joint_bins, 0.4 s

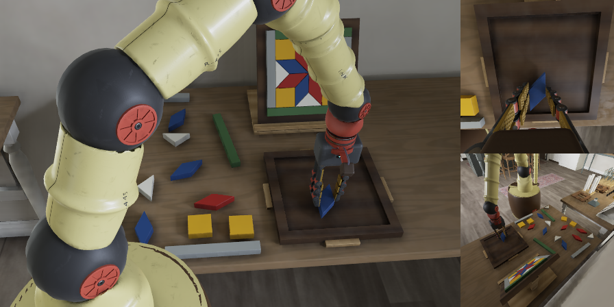R joints 54 24 34 87 0 35 -55, 365 -466 56, 0 1 -100, 0 -100 -1, 38. Torso joints 234. Base. Camera -317 -177 870, 72 -6 -70, -8 -100 0

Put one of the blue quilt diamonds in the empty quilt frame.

128 131 129 127 128 125 128 61 128 128 128 128
